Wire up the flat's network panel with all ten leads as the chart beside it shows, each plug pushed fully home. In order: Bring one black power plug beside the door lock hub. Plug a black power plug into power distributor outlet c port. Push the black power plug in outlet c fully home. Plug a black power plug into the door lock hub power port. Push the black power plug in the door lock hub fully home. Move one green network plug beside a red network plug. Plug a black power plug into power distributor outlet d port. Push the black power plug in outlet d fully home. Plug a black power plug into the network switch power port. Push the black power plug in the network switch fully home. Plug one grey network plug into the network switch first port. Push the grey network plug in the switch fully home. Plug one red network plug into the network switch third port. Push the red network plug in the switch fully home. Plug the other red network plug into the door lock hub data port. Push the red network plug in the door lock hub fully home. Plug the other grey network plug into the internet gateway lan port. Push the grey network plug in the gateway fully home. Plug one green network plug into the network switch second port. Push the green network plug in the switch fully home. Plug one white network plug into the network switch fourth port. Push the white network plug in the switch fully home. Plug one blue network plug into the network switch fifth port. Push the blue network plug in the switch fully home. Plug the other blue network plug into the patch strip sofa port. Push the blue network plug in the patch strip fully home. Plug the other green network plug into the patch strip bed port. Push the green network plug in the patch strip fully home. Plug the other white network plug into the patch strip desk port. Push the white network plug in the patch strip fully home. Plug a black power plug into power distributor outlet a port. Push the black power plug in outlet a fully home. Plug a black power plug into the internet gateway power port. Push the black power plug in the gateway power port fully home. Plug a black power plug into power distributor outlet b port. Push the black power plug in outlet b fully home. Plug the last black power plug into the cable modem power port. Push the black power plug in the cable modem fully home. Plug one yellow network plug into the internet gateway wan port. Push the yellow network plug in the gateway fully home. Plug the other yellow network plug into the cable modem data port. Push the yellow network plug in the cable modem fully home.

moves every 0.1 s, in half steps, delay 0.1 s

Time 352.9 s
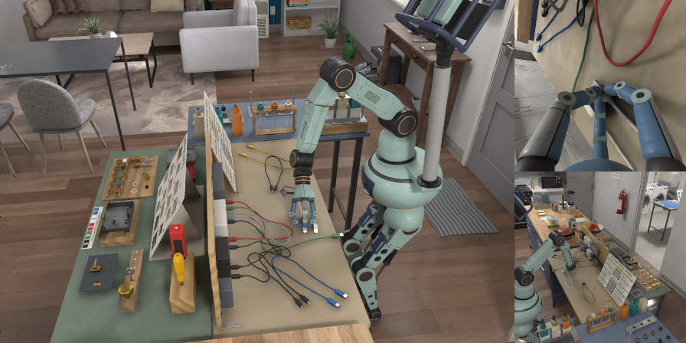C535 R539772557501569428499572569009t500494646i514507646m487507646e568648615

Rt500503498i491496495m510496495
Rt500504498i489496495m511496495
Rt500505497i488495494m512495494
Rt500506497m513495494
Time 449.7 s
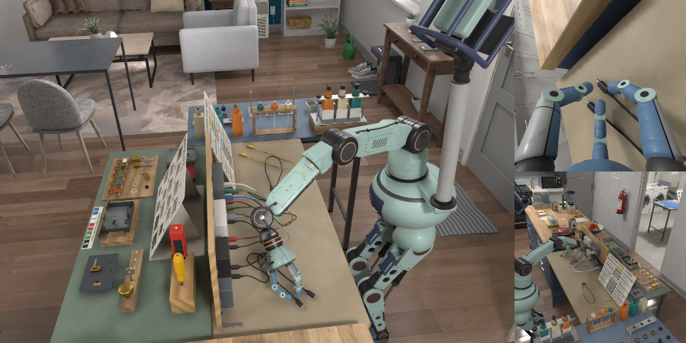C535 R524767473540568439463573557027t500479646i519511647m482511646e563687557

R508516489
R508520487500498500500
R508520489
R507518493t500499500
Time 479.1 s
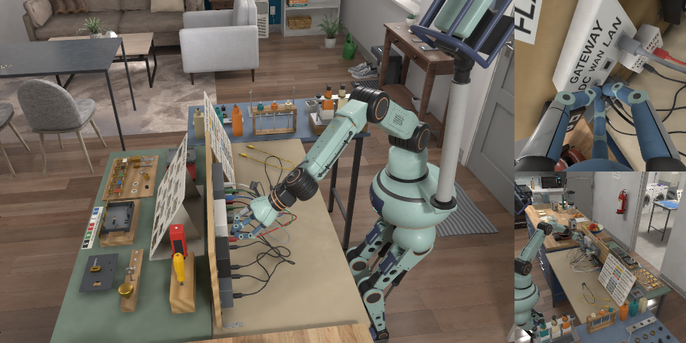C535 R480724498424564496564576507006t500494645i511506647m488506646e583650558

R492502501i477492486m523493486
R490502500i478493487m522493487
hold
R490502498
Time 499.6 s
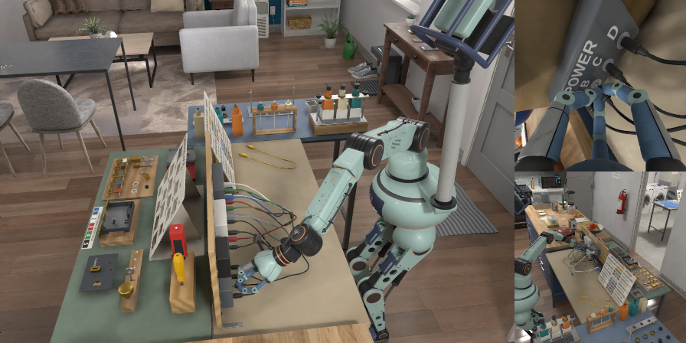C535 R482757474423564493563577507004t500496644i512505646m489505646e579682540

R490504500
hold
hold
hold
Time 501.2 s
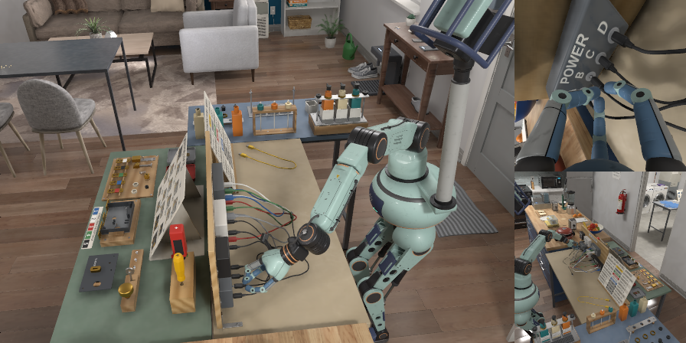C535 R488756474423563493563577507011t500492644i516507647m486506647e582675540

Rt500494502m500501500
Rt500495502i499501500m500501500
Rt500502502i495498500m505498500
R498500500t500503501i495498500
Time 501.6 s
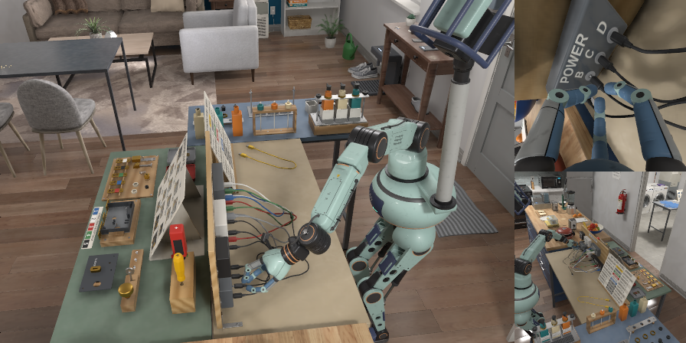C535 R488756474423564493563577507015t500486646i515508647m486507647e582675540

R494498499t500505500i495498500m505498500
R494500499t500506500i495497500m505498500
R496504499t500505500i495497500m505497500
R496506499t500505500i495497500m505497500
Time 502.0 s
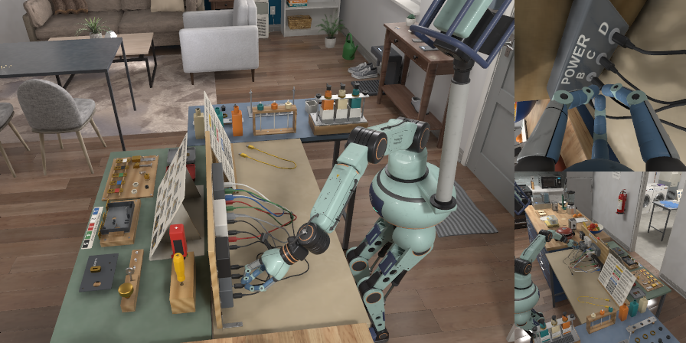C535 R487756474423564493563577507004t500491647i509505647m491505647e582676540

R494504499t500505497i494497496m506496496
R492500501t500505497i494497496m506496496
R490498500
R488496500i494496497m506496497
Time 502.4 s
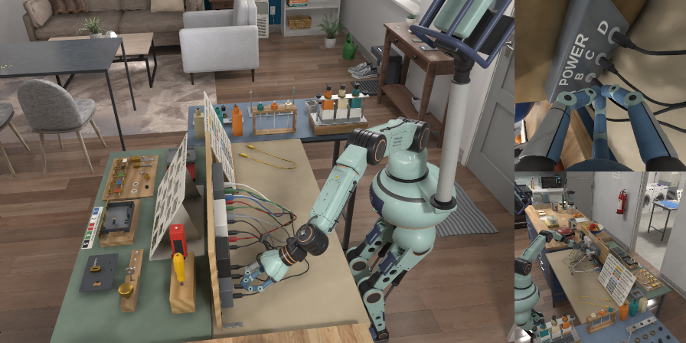C535 R486757474423564493564577507000t500494646i508505647m493505647e581677540

R484494501
R479496503t500504499
R477496502
R477498504
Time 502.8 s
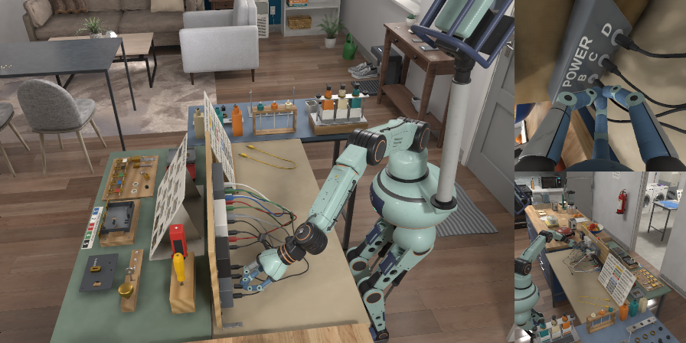C535 R486756474424564493564577508001t500495646i508508648m493507648e581678540

R475498504t500502499
R473500503
R479502503
R477502504
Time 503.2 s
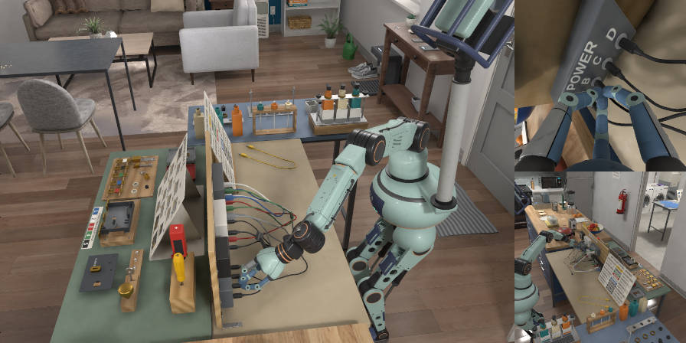C535 R484755474424565493564576508002t500496646i508508648m493509648e580678541

Rt500504498i491490494m509490494
hold
Rt500503498i491490494
Rt500500499i494492496m507491496
hold
R479504503
R490504500t500503499i491490494m510489494
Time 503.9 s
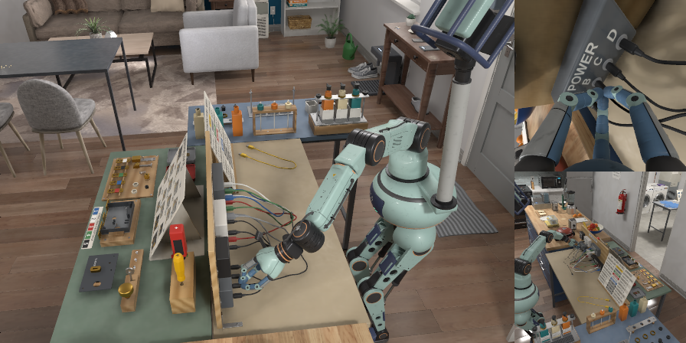C535 R484755474424565493564576507003t500497645i508509648m492510648e580678541

R502506498500500500500i490491494m510490494
R506504499t500498500i495493496m505493496
R508500499t500491501i502499498m497499498
R512494500t500487501i508503499m492503499
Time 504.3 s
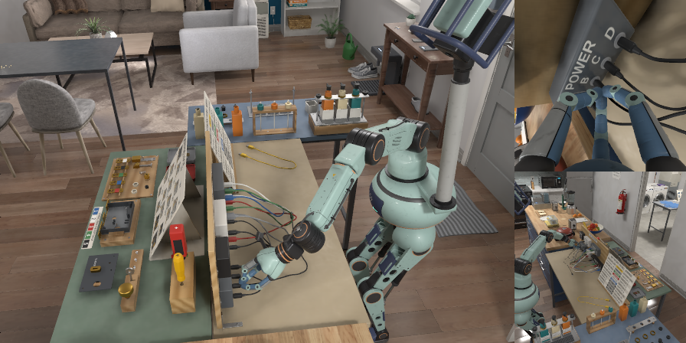C535 R485755474424565493565576507000t500495646i508505647m493506647e581677541

R514488500t500488501m491504500
R516484503
R520484503500502500500
R530476505500504500500
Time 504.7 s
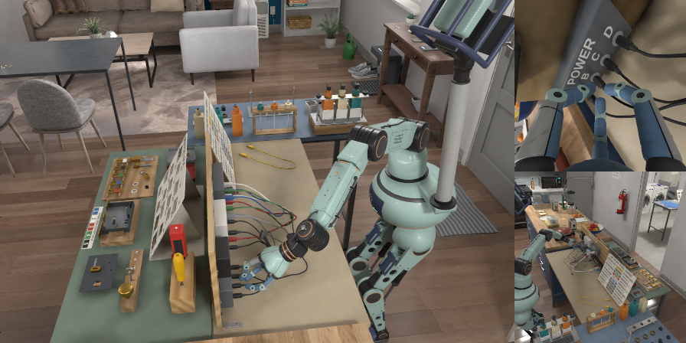C535 R488753474424565493564576507019t500482647i515508646m485509647e582674541

R543470509500510500500t500497500i503502500m497501500
R566462517500520498500
R586462529500528498500m498501500
R602468544500536498500
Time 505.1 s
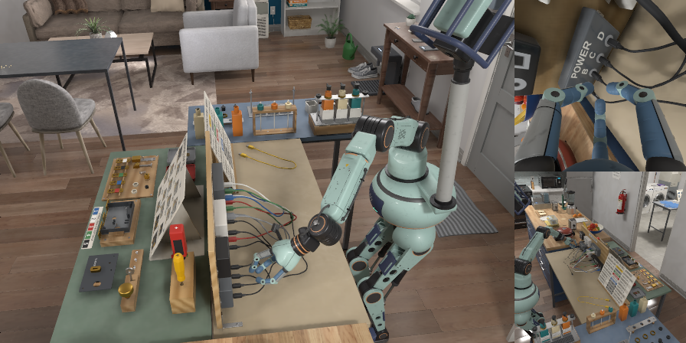C535 R498747477424565498565576502024t500480647i517510646m482510647e588665542

R608480557500544498500
R606494569500550498500
R600506578501554496500
R591512587501556496500
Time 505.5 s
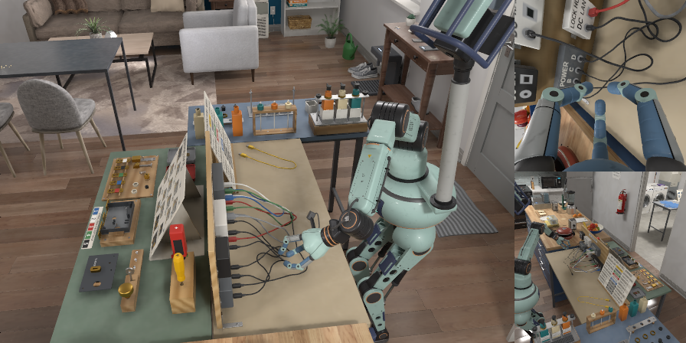C535 R521742490427565521562576481026t500479647i518511646m482510647e598654542

R581518595503558496500
R570524601503558496500
R561530608500558498500
R548532612498558498500
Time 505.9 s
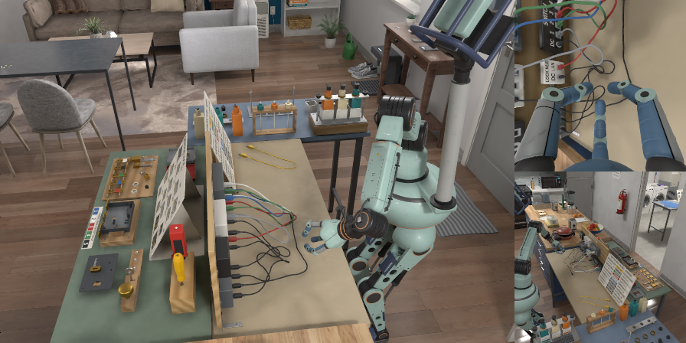C535 R539746511443566548551575457026t500479647i518511646m482510647e601650543

R537536618499558496500
R524540620501558496500
R510544619500554498500
R490548620500550498500
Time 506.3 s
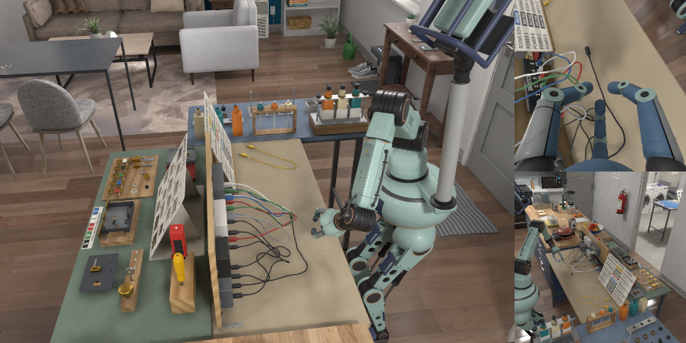C535 R549754540471567568526574438026t500479647i518511646m482510647e593648550

R472548617498548498500
R453544599498540500500
R438538577500532500500
R435528548500522500500
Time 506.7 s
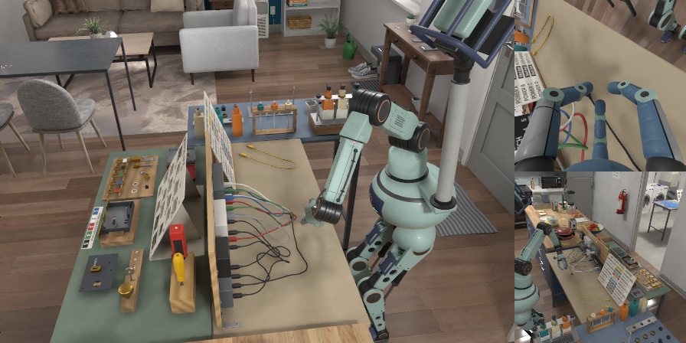C535 R543763562493568573507573432026t500479647i518511646m482510647e583652556

R439518524500512500500
R452510508
R467506501
R484502499
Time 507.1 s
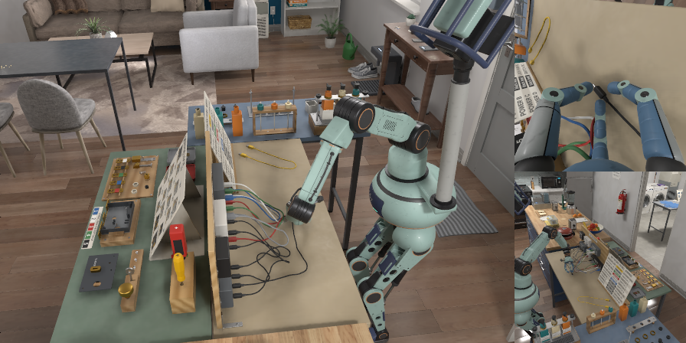C535 R531768568502568573499573432026t500479647i518511646m482511647e573660560

hold
R500500500
hold
Rt500501500i499499500m501499499
R499506504m501500500
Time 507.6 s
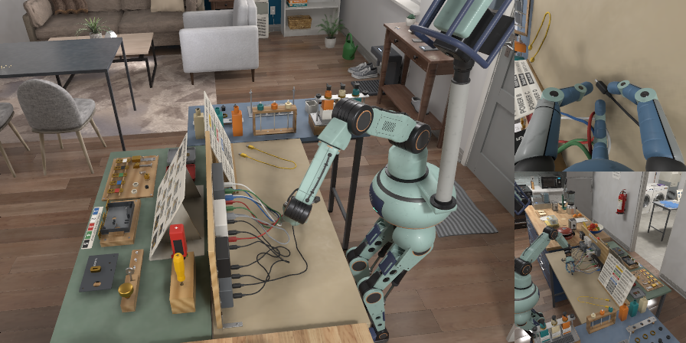C535 R529768568501568573499573432026t500479647i518511646m482510647e573661560

R498512510
R498516512500502500500
R498516512
R498514510i501500500m499500500
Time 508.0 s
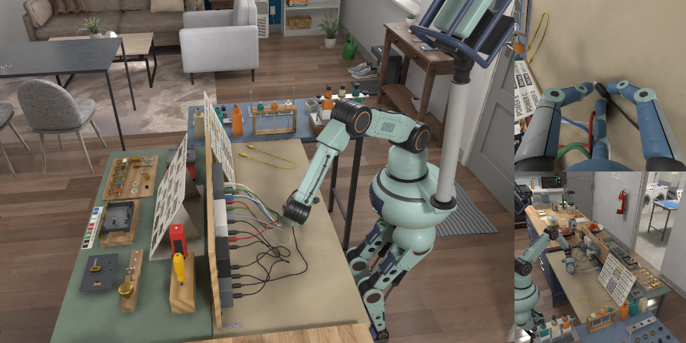C535 R529771570501568573499573432024t500480647i517510646m483511647e572662560

R499510506
hold
Ri501503501
Rt500505500i497501501m503500501
hold
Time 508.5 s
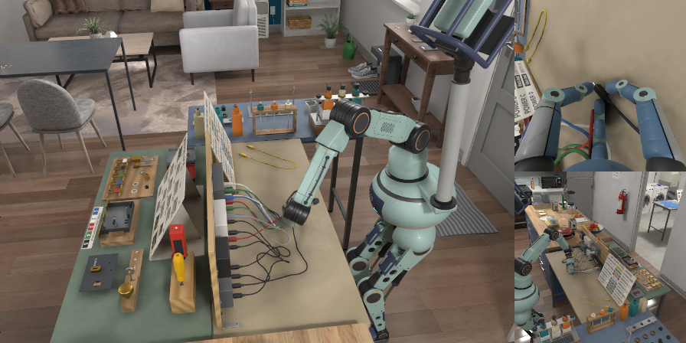C535 R529772571501568573499573432022t500480647i517508645m483508646e571663561

Rt500505500i497500501m503500501
R500504502t500505500i496500501m504499501
Rt500505500i496500501m504499501
Rt500505500i498501500m502501500
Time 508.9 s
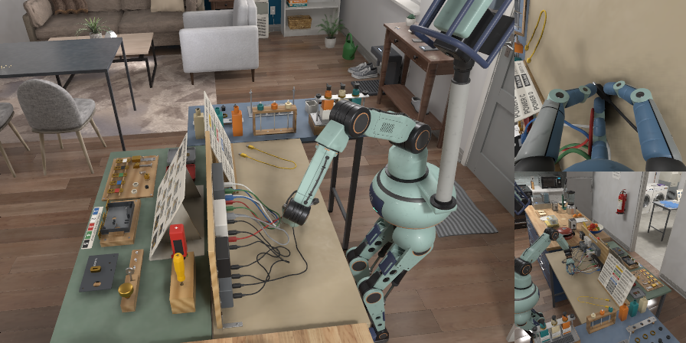C535 R529772571501568573499573432012t500487647i514506646m487506647e571663561

Rt500505500i500503500m500502500
Rt500505500
Rt500502498i495500498m505499498
Rt500505497i490497497m510496496
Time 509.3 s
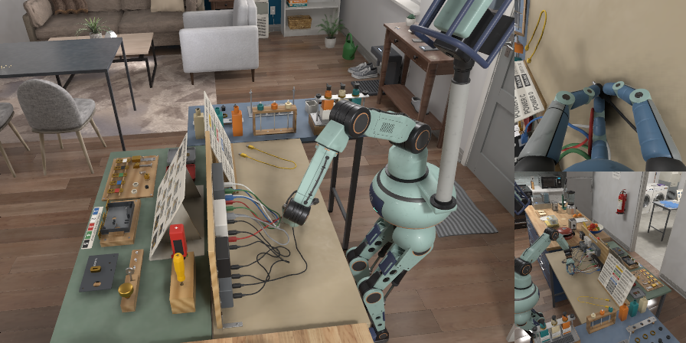C535 R529772571501568573499573432009t500491647i513506646m487506647e571663561

hold
Rt500506497i490496496m510496495
Rt500506497i489496495m511496495
Rt500507496i488495494m513495494
Rt500508496i487495493m514494493
hold
R500500500
R500496500
R502492500
R508490501
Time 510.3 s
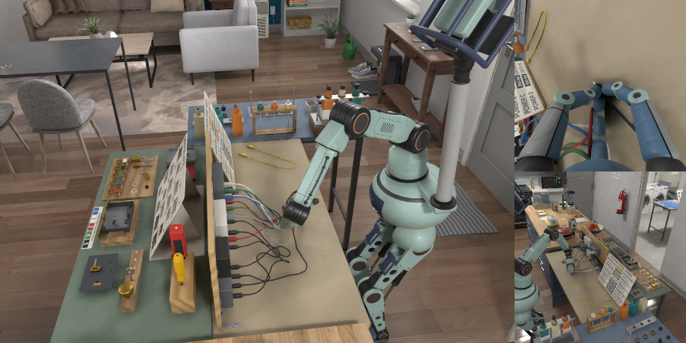C535 R529772571501568573499573432006t500493645i512504646m488504647e571663561

R514488502
R518488503
R526490500m513495493
R538490494
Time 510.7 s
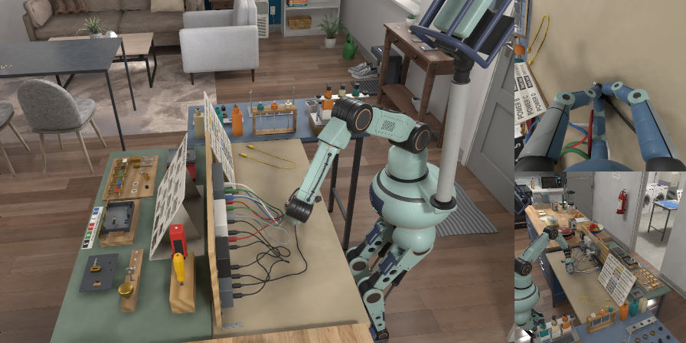C535 R531770572501568573499573432005t500494645i512505646m488504647e573660561

R556482479500494500500
R570470461500484500500
R562452434500474500500
R544438408502468500500
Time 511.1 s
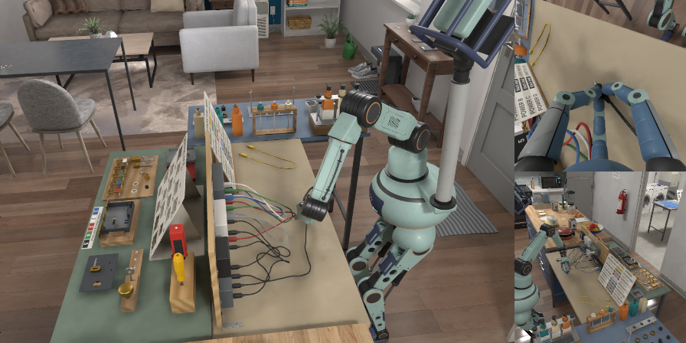C535 R544764565494568573505573432005t500494645i512505646m488504647e584650557

R524432397502464500500
R508430392500460500500
R498432394500456500500
R492432393502452502500
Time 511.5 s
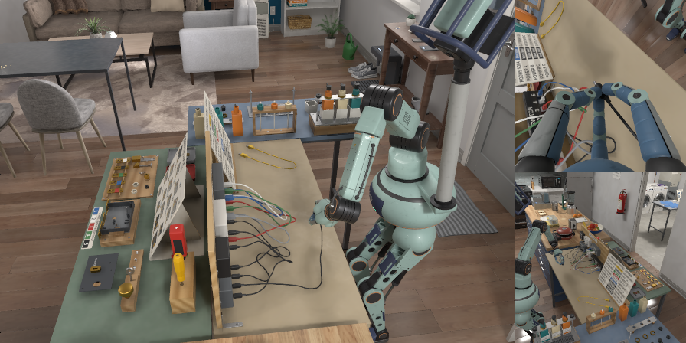C535 R548751545476568570521574436005t500494645i512505646m488504647e594645553

R484434394502450502500
R475436394500450502500
R467442397500450502500
R459446396499448504500
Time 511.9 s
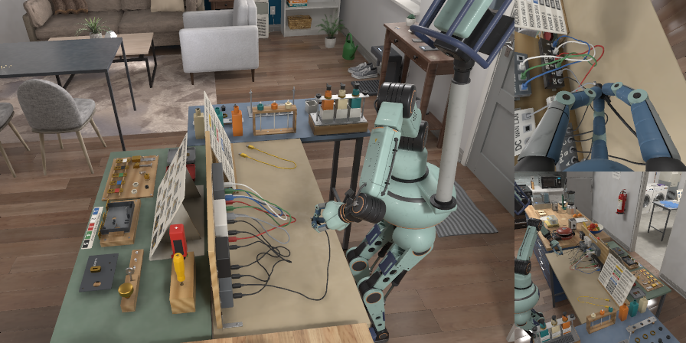C535 R544736521451567556542574448005t500494645i512505646m488504647e603642550

R449450396499446504500
R440456398500448502500
R430462401500450502500
R423468406497452504500
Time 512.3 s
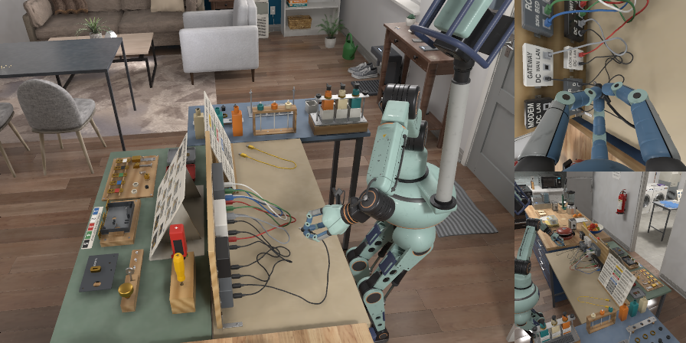C535 R533725497433566533558575468005t500494645i512505646m488504647e605643548

R414474410497452504500
R407478415497454504500
R401492428498460502500
R397504440498464502500
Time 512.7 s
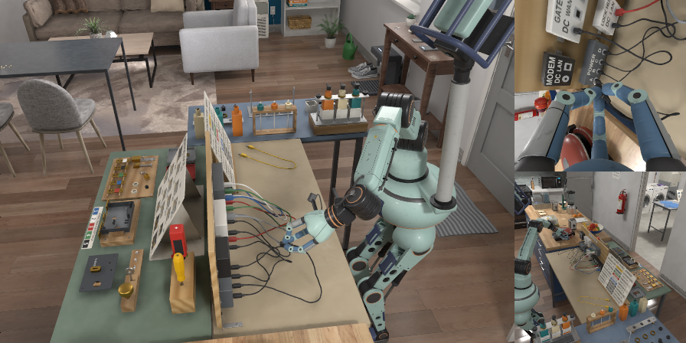C535 R512718474425566505565575492005t500494645i512505646m488505647e597653544

R409516460497474504500
R425522477497480504500
R443522488
R459520493
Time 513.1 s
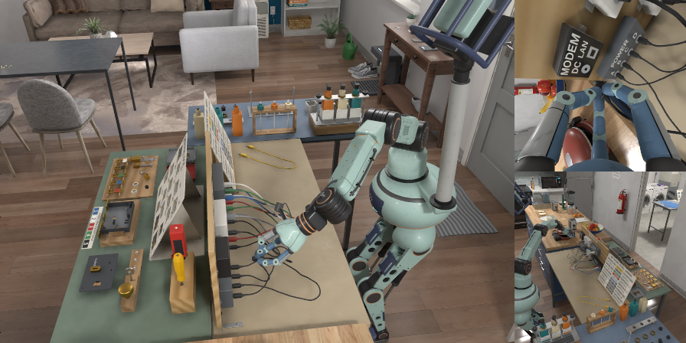C535 R496721466424565493565576503005t500494645i512505646m488505647e590661542

R468520497
R476516498
hold
R496502501
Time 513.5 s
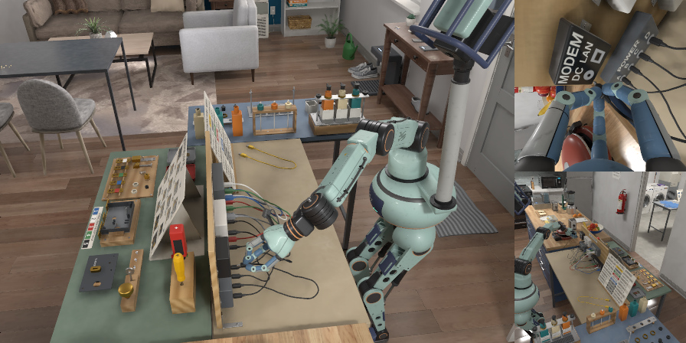C535 R488725465424565491565576503005t500494645i512505646m488505647e586670540

R498500500500498500500
hold
hold
R496498501499496504500
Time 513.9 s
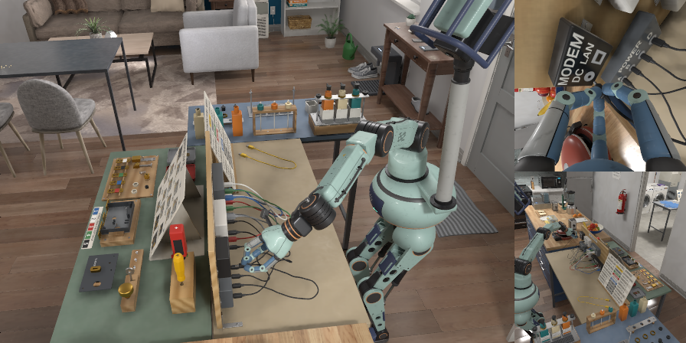C535 R488725465424565490565576503005t500494645i512505646m488505647e586670540

R490496500499494506500
R490498500499496504500
R490500500
R490500498
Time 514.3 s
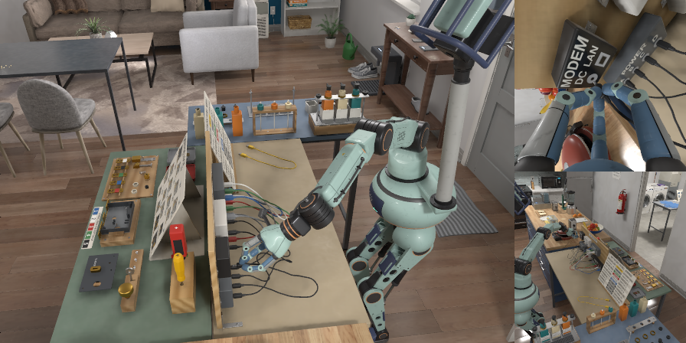C535 R486724465423562488562578505005t500494645i512505646m488505647e585669541

R492500499
R492500499
R492500499
Rt500502499m514495493
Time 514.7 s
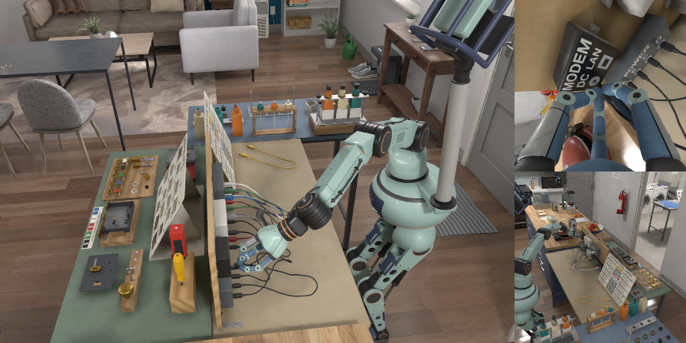C535 R484724464423562488562578505004t500496644i512504646m488504646e585671540

Ri487496494
hold
Rm513496493
hold
